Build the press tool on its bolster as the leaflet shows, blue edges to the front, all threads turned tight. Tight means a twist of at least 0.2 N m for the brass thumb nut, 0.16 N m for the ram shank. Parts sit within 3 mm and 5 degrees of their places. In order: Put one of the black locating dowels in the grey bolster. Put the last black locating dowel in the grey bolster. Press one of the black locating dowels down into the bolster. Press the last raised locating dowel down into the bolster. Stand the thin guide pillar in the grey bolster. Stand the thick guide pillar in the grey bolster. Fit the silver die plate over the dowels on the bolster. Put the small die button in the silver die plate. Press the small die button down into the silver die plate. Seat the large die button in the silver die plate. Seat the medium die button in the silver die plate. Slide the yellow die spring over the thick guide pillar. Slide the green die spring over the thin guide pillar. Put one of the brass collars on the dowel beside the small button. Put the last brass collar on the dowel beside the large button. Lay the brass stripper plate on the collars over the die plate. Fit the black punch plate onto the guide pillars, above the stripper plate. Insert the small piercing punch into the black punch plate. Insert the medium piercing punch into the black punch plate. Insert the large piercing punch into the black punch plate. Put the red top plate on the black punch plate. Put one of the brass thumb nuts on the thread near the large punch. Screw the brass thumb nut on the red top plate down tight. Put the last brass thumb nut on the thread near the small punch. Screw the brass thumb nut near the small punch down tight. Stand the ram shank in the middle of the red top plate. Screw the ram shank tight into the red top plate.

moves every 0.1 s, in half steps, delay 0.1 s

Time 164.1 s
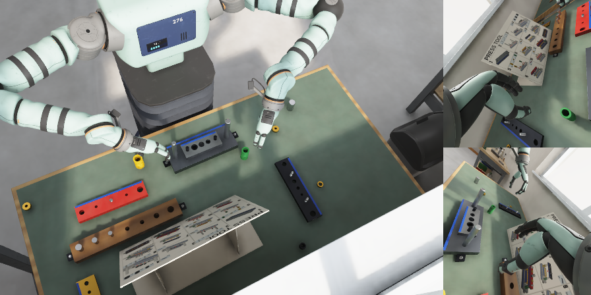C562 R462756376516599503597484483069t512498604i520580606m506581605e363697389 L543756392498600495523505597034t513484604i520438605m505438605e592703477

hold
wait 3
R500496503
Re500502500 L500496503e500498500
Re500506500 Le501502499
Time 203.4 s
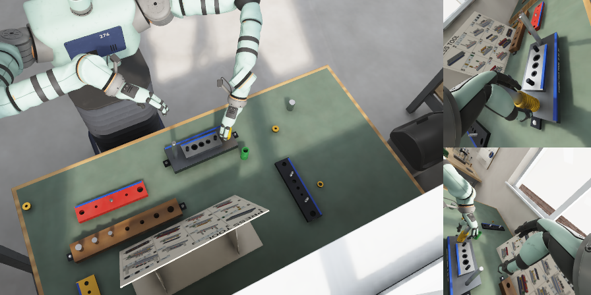C562 R463727399537593498585466459069t512498604i520580606m506581605e358701381 L519788417501600500532500595045t513490605i520432606m505432605e532722508

L501460496
L511452488
L525458472
L545476449
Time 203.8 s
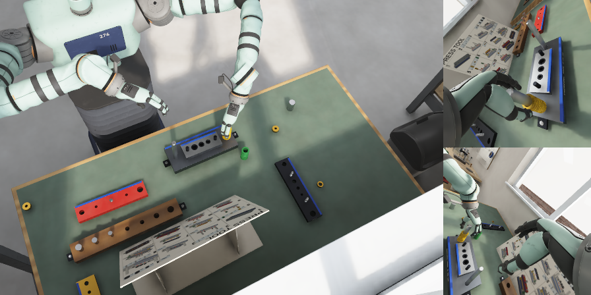C562 R463727399537593498585466459069t512498604i520580606m506581605e358701381 L520781416501600500532500595045t513490605i520432606m505432605e532720508

L554492439
L553502440499500501500
L541514454
L524530473e497522458
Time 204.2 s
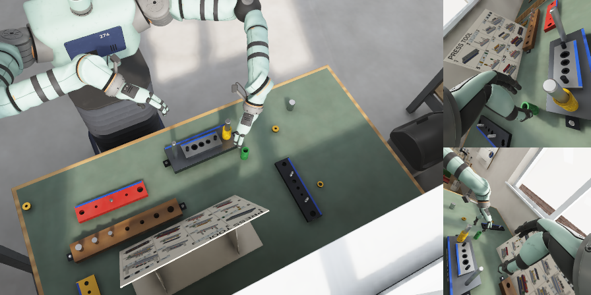C562 R463728399537593498585466459069t512498604i520580606m506581605e358701381 L532779403500600500532500595045t513490605i520432606m505432605e532725497

L511534488
L501528496
L497518500
hold
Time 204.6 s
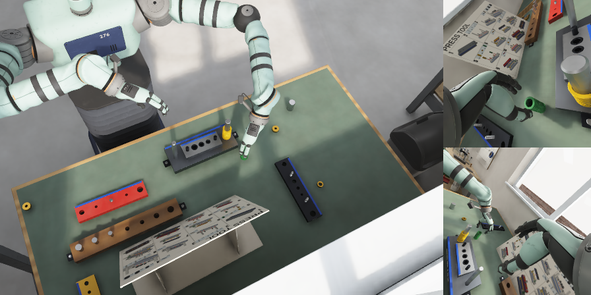C562 R463727399537593498585466459069t512498604i520580606m506581605e358701381 L535786399500600500532500595045t513490605i520432606m505432605e532729491

hold
hold
hold
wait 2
L497504500
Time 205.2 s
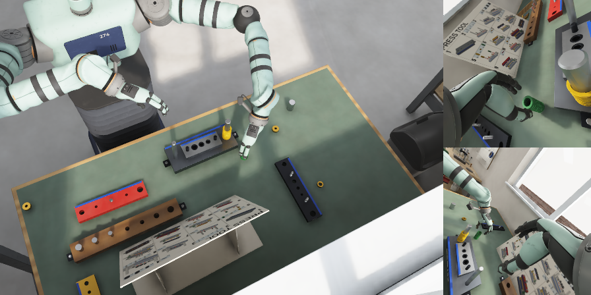C562 R463727399537593498585466459069t512498604i520580606m506581605e358701381 L535787399500600500532500595045t513490605i520432606m505432605e532729491

L497514500
L499520501
L497522503
L496516502
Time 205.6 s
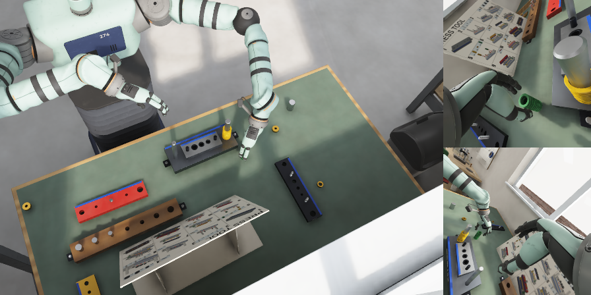C562 R463727399537593498585466459069t512498604i520580606m506581605e358701381 L536791399500600500532500595045t513490605i520432606m505432605e532731491

L497512500
L497506500503500500500
hold
hold
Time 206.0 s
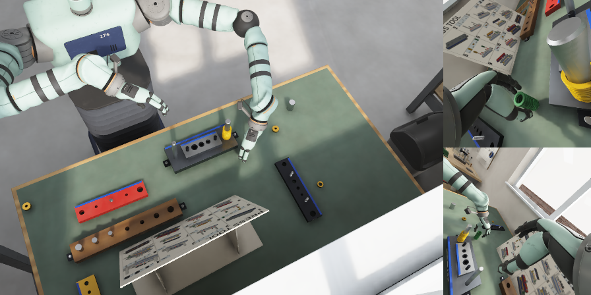C562 R463727399537593498585466459069t512498604i520580606m506581605e358701381 L535794399500600501532499595045t513490605i520432606m505432605e532733490

Lt500497500i500503500m500503500
Lt500495500i500505500m500505500
Lt500494500i500505500m500505500
Li500506500m500505500
Lt500495500i500506500m501505500
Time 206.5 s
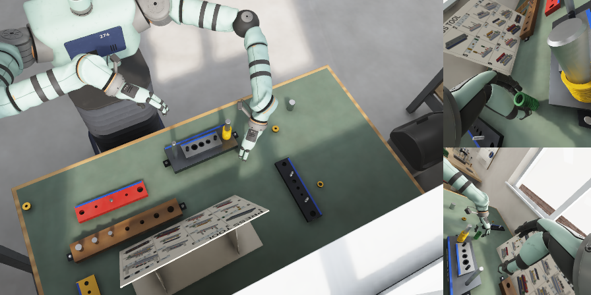C562 R463727399537593498585466459069t512498604i520580606m506581605e358701381 L535794399500600501532499595036t513485605i520437606m505437605e532733490

Lt500495500i500506500m501505500
Lt500495500i500506500m500505500
Lt500495500i500506500m500505500
Lt500497500i500506500m500506500
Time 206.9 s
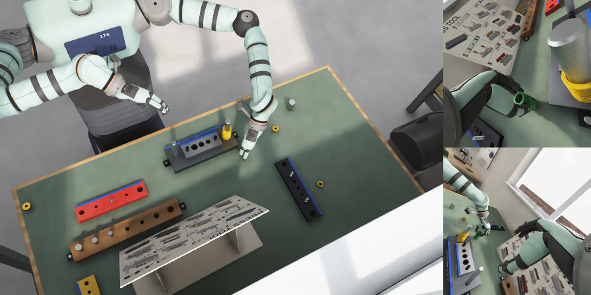C562 R463727399537593498585466459069t512498604i520580606m506581605e358701381 L535794399500600501532499595025t513480605i520444606m505443605e532733490

Lt500500499i500501500m500506500
Lt500494499i499503499m500502499
Lt501487497i499505498m500502498
Lt501484496i499506498m500503497
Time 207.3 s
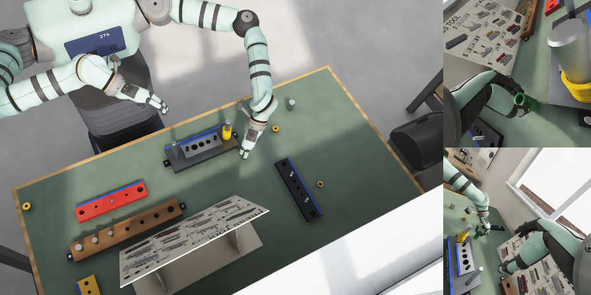C562 R463727399537593498585466459069t512498604i520580606m506581605e358701381 L535794399500600501532499595023t513481605i520446606m506446606e532733490

Lm499505498
Li499507498m499506498
Li499508498
hold
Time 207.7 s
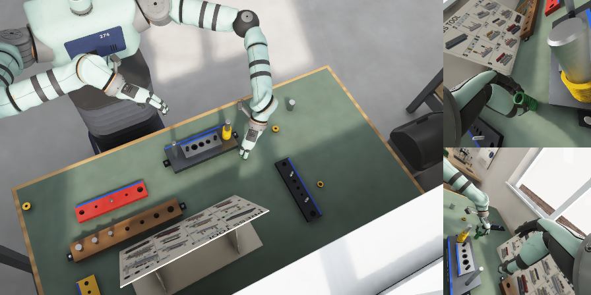C562 R463727399537593498585466459069t512498604i520580606m506581605e358701381 L535794399500600501532499595021t512478604i520446606m505445605e532733490

hold
R485498490500498500500 L496476502
R469498475500496500500 L489456501
R443496455500490500500 L466442499
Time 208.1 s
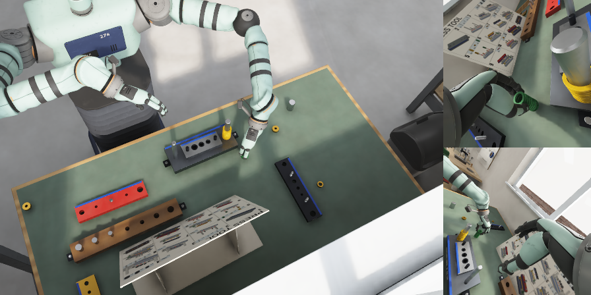C562 R461728397536593498585466460069t512498604i520580606m506581605e357702380 L535791399500600501532499595020t512478604i521446606m505445605e532732490

R425496437500486500500 L439434497t502486497m500506498
R416498426501486499500 L416432495i498509497
R415498425500484500500 L402434493
R417498424500484500500 L399436494e493460486
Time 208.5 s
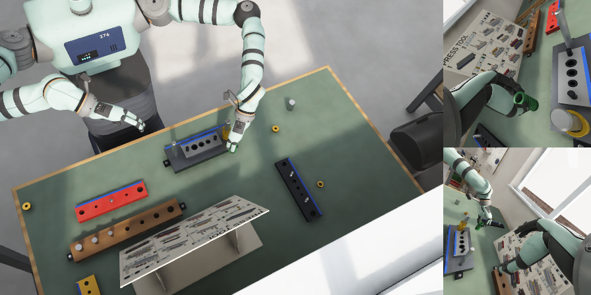C562 R445728383537593502589466469069t512498604i520580606m506581605e338707380 L521778398500600501532499595020t512478605i521446606m505445605e532725492

R422498428499484499500 L398438495
R431498436499486499500 L396438494
R442496448499488501500 L396436494
R458498466499492501500 L399438496
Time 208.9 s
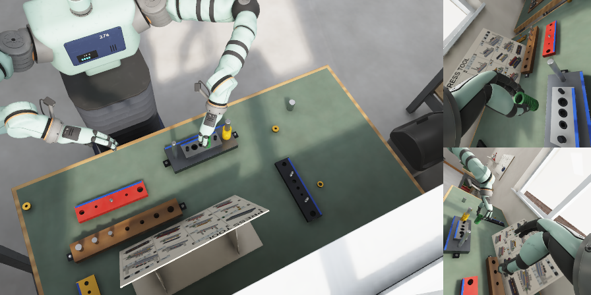C562 R429728368537593506591465479069t512498604i520580606m506581605e323714383 L498764396501600501532499595020t512479605i520446605m505445605e530716488

R476498482500496500500 L405442496
R490498494 L420452496
L438468498
L457498500t503485496
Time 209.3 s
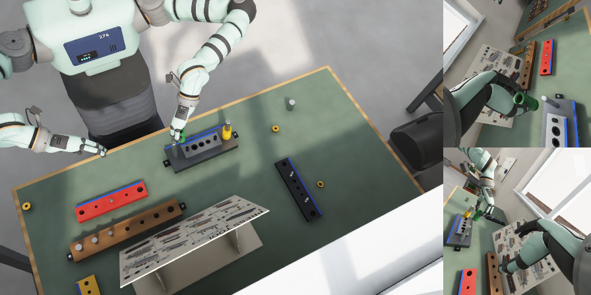C562 R424728363537593507592465482069t512498604i520580606m506581605e320716384 L479753395501600501532499595020t512479605i520446605m505445605e526709480

L477522501
L490528502499500501500
R500496503 L497522503
L500510503
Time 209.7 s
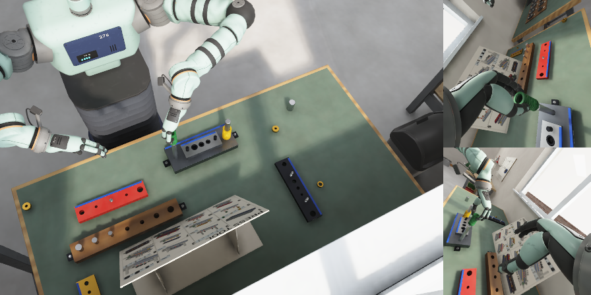C562 R424728363537593507592465482069t512498604i520580606m506581605e320716384 L474758394500600500532500595020t513479605i520446606m505446605e525710476

hold
hold
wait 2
R502498504 L503498503
L504498504
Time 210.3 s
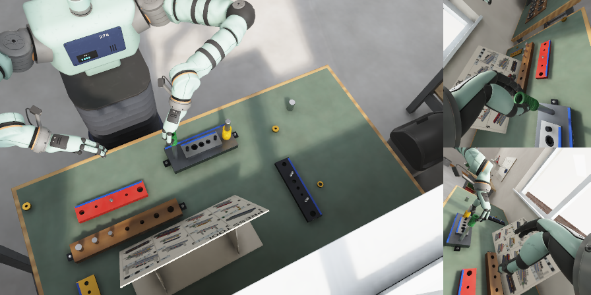C562 R424728363537593507592465481069t512498604i520580606m506581605e320716384 L474759394500600500532500595020t513479605i520446606m505446605e525711476

R502498504
hold
R500496503
hold
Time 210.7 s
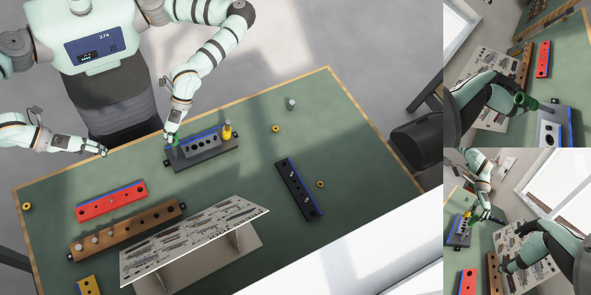C562 R425728364537593507592465482069t512498604i520580606m506581605e320716383 L475759395500600500532500595020t513479605i520446606m505446605e526711477

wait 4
L497496503
L496496504t501485496
L496496504
L497498503
L499502501
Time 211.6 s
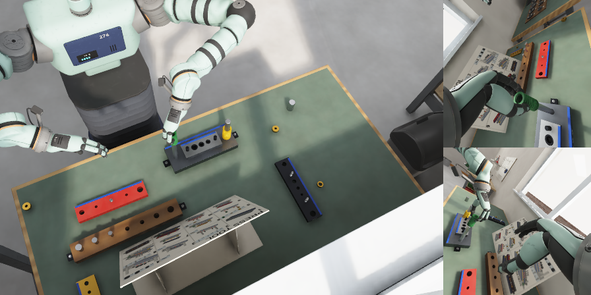C562 R425728364537593507592465481069t512498604i520580606m506581605e320716383 L474759395500600500532500595020t513479605i520446605m505446605e525711477

L500506503
L500506503
L500506503
hold
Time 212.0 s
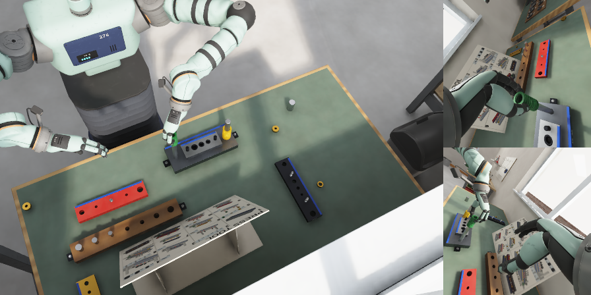C562 R425728364537593507592465481069t512498604i520580606m506581605e320716383 L474760395500600500532500595020t512479605i520446605m505446605e526712477

hold
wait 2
L499498501
hold
hold
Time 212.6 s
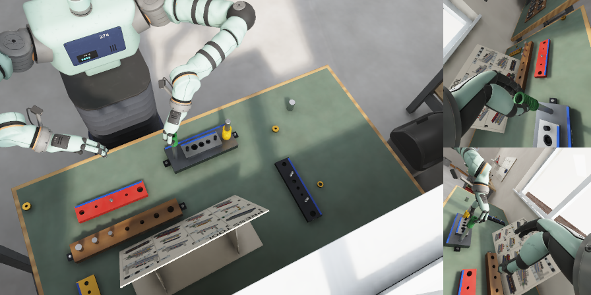C562 R425728364537593507592465481069t512498604i520580606m506581605e320716383 L474761395500600500532500595020t512479605i520446605m505446605e526712477

hold
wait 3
L500504503501500501500
L500516503
L500528503e501512496
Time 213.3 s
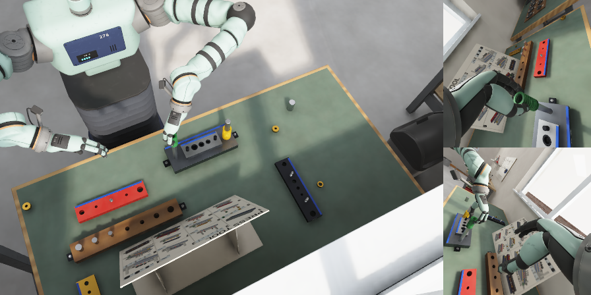C562 R425728364537593507592465481069t512498604i520580606m506581605e320716383 L474763395499600501532499595020t512479605i520446605m505446605e526713476

L499538501499500501500e501518493
L497548503e502522494
L499552504e502532491
L500550503e501532490
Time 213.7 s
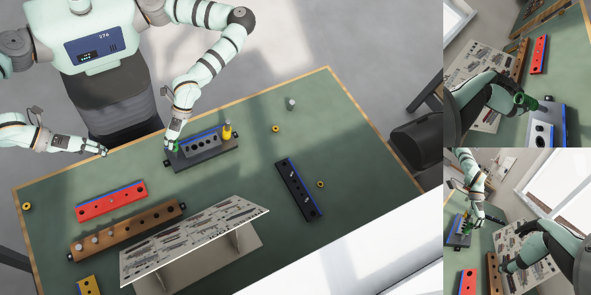C562 R425727364537593507592465482069t512498604i520580606m506581605e320716383 L474772395498600501532500595020t512479605i520446605m505446605e526716476

L500552503
L500544503
L499540501
L499528501
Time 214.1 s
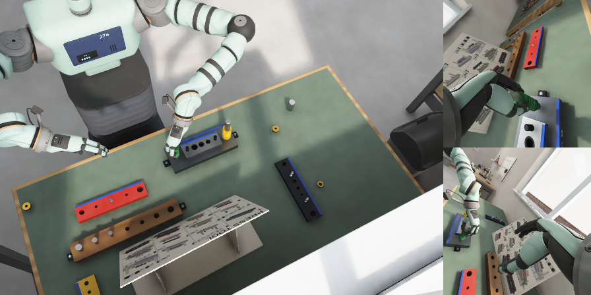C562 R425728364537593507592465481069t512498604i520580606m506581605e320716383 L474784395498600501532500595020t512479605i520446605m505446605e527723474

L500516503
L499508504
hold
hold
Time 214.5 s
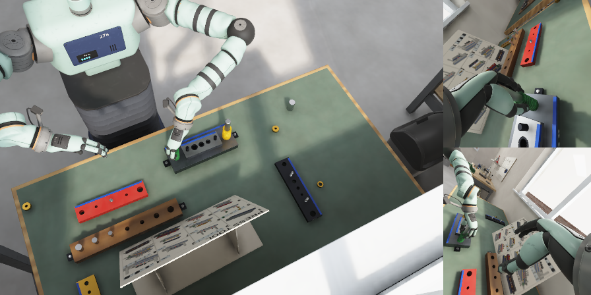C562 R425728364537593507592465481069t512498604i520580606m506581605e320716383 L474788395498600501532500595020t512479605i520446605m505446605e527726474

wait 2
Lt501492498i499505499m500503499
Lt500499500i500501500m500501500
Lt500501500i500499500m500499500
Lt500501500i500498500m500498500
Lt500502500i500498500m500497500
Lt500502500i500497500m500497500
Lt500507500i500491500m500492500
Lt501507500i500490500m500491500
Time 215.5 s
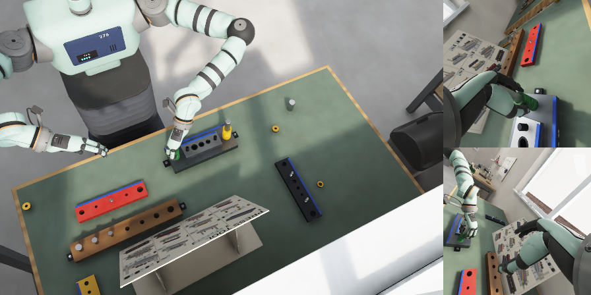C562 R425728364537593507592465481069t512498604i520580606m506581605e320716383 L474788395498600501532500595028t512482605i521442606m505442605e527726474

hold
hold
hold
Li499500500
L499488501
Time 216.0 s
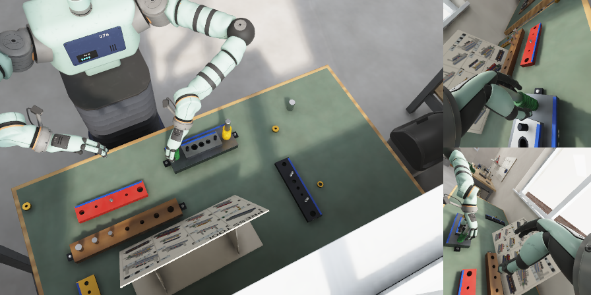C562 R425728364537593507592465481069t512498604i520580606m506581605e320716383 L474788395498600501532500595043t513488605i521433606m505433605e527726474

L499470501
L499442501
L500412503
L500398503
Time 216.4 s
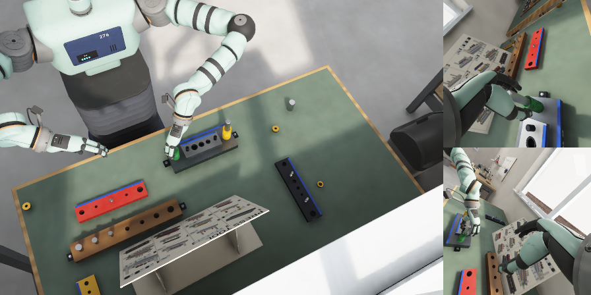C562 R425728364537593507592465481069t512498604i520580606m506581605e320716383 L474779395498600501532500595043t513489605i520434606m505433605e527722474

L499402501
L499422501
L500448500
L500472500
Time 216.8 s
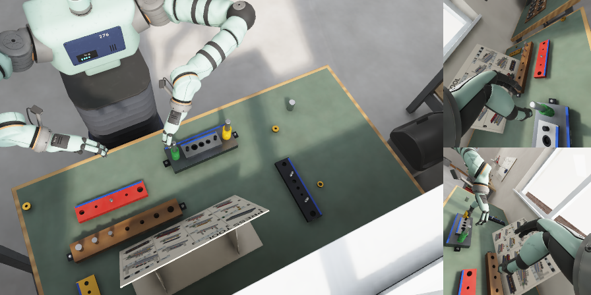C562 R425728364537593507592465481069t512498604i520580606m506581605e320716383 L474760395499600501532500595043t513489605i520434606m505433605e526712477

L500488503
hold
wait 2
L499498501i500499500m500501500
Lt500505501i499493501m500509496
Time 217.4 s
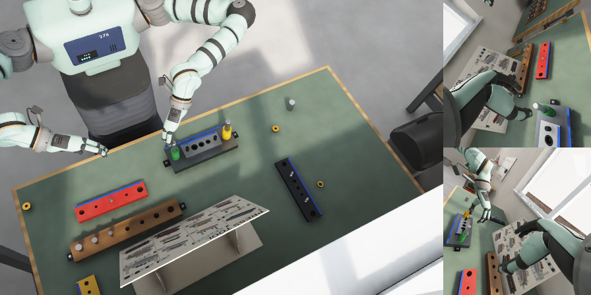C562 R425728364537593507592465481069t512498604i520580606m506581605e320716383 L474758395498600501532500595043t513489605i520434606m505433605e525711477

Lt500513500i496485500m499522483
Lt500518499i495481498m500527468
Lt500517498i494485497m501519465
Lm501508475
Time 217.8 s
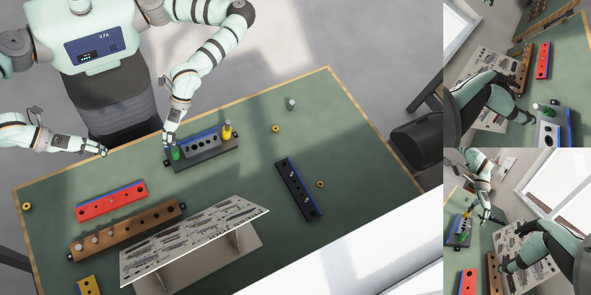C562 R425728364537593507592465481069t512498604i520580606m506581605e320716383 L474758395498600501532500595053t513503605i516416605m504459581e525711477

Li498497499m500501490
Lm500501496
hold
hold
Lm500500499 B505500500
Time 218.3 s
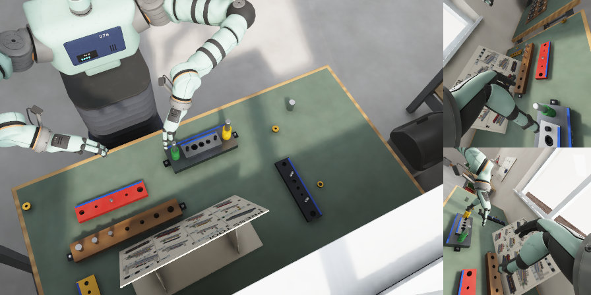C562 R425728364537593507592465481069t512498604i520580606m506581605e320716383 L474758395498600501532500595061t513510603i513411604m505464563e525711477

B515500500
B528499500
B540499499
B548499499
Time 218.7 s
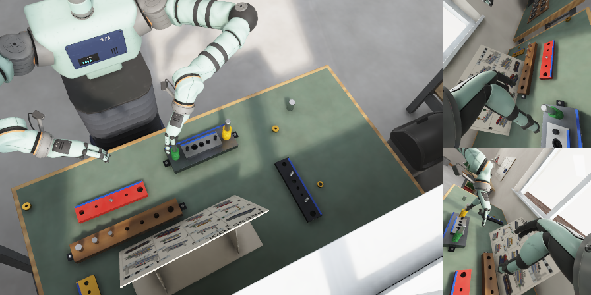C562 R428727357537593507592465482069t512498604i520580606m506581605e323716377 L477757388499600500532500595061t513510603i513411604m505463563e528711471

B552499499
B551499500
B545499500
B536499499
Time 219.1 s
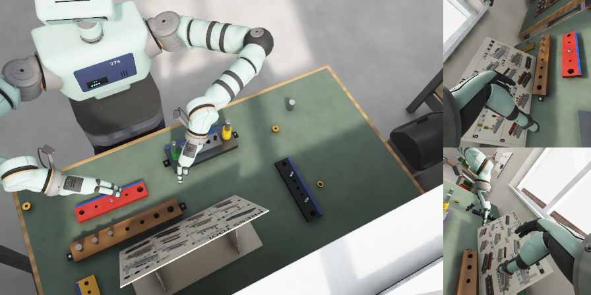C562 R438728334537593508592465481069t512498604i520580606m506581605e332716358 L488759365498600501532499595061t513510603i513411604m505463563e537711450

B525500499
B511500500
hold
hold
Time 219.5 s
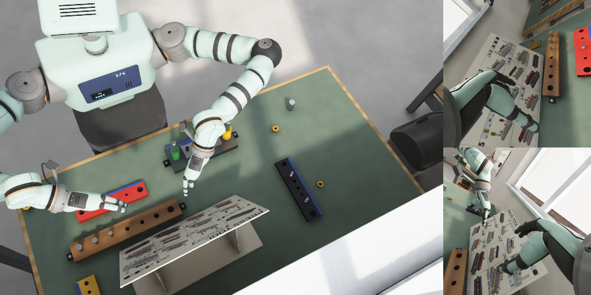C562 R442728326537593507592465481069t512498604i520580606m506581605e336716348 L491758358498600501532500595061t513510603i513411604m505463563e542710441

hold
hold
hold
hold
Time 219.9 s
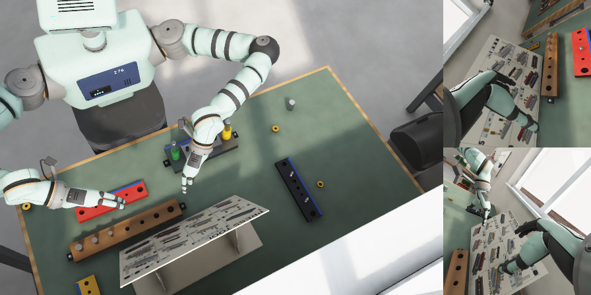C562 R441728328537593507592465481069t512498604i520580606m506581605e336716348 L490758359498600501532500595061t513510603i513411604m505463563e542711440

hold
hold
hold
hold
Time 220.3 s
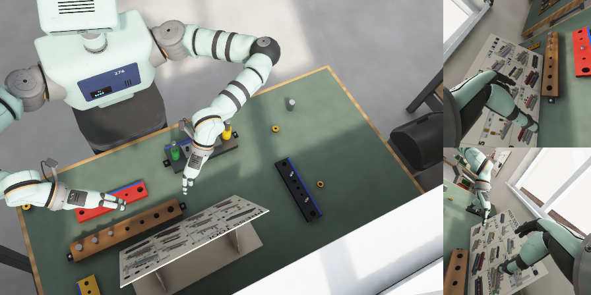C562 R441728328537593507592465481069t512498604i520580606m506581605e336716348 L491758358498600501532500595061t513510603i513411604m505463563e542711440

hold
hold
L516502509500496500500t500496501i500504501
L535508520500492500500t500491500i500511498
